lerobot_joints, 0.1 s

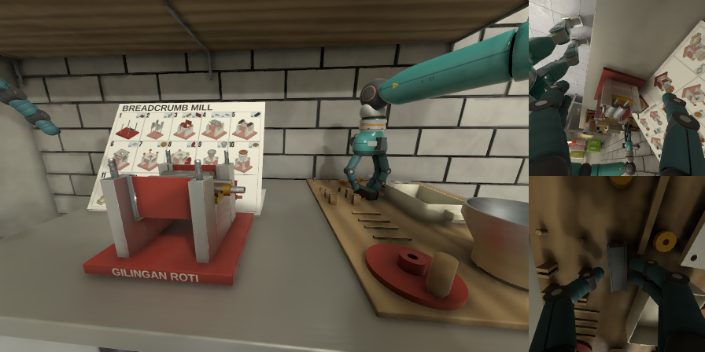R joints 82 70 -75 62 -83 84 -70, 546 -458 42, 0 -1 -100, -19 -98 1, 35, tips 0 -27 145, 12 25 146, -12 26 146. L joints 83 60 -45 79 -72 99 33, 516 204 195, -5 -42 -91, 99 -13 0, 126, tips 0 75 146, 12 -74 147, -12 -74 147. Torso joints 481. Base. Head -20 14. Camera 196 -32 186, 91 -33 -24, -34 -94 0
{"right_j1.pos": 81.7, "right_j2.pos": 70.4, "right_j3.pos": -75.3, "right_j4.pos": 62.4, "right_j5.pos": -83.0, "right_j6.pos": 84.0, "right_j7.pos": -69.7, "right_grip.pos": 28, "right_thumb_x.pos": 0.0, "right_thumb_y.pos": -26.8, "right_thumb_z.pos": 145.3, "right_index_x.pos": 11.5, "right_index_y.pos": 25.3, "right_index_z.pos": 146.2, "right_middle_x.pos": -11.5, "right_middle_y.pos": 25.9, "right_middle_z.pos": 146.5, "left_j1.pos": 82.6, "left_j2.pos": 60.4, "left_j3.pos": -44.8, "left_j4.pos": 78.9, "left_j5.pos": -72.1, "left_j6.pos": 98.5, "left_j7.pos": 33.4, "left_grip.pos": 100, "left_thumb_x.pos": 0.0, "left_thumb_y.pos": 74.9, "left_thumb_z.pos": 145.5, "left_index_x.pos": 11.5, "left_index_y.pos": -73.8, "left_index_z.pos": 146.6, "left_middle_x.pos": -11.5, "left_middle_y.pos": -74.4, "left_middle_z.pos": 146.8, "t1.pos": 480.7, "forward.pos": 0.0, "left.pos": 0.0, "turn_left.pos": 0.0, "pan.pos": -20.0, "tilt.pos": 14.0}

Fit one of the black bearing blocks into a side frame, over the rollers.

{"right_j1.pos": 81.5, "right_j2.pos": 70.3, "right_j3.pos": -75.3, "right_j4.pos": 62.5, "right_j5.pos": -83.0, "right_j6.pos": 83.7, "right_j7.pos": -69.6, "right_grip.pos": 27, "right_thumb_x.pos": 0.0, "right_thumb_y.pos": -24.9, "right_thumb_z.pos": 145.3, "right_index_x.pos": 11.5, "right_index_y.pos": 24.0, "right_index_z.pos": 146.3, "right_middle_x.pos": -11.5, "right_middle_y.pos": 24.1, "right_middle_z.pos": 146.5, "left_j1.pos": 82.6, "left_j2.pos": 60.4, "left_j3.pos": -44.8, "left_j4.pos": 78.9, "left_j5.pos": -72.1, "left_j6.pos": 98.5, "left_j7.pos": 33.4, "left_grip.pos": 100, "left_thumb_x.pos": 0.0, "left_thumb_y.pos": 74.9, "left_thumb_z.pos": 145.5, "left_index_x.pos": 11.5, "left_index_y.pos": -74.4, "left_index_z.pos": 146.4, "left_middle_x.pos": -11.5, "left_middle_y.pos": -73.4, "left_middle_z.pos": 147.0, "t1.pos": 480.7, "forward.pos": 0.1, "left.pos": 0.1, "turn_left.pos": 0.0, "pan.pos": -20.0, "tilt.pos": 14.0}
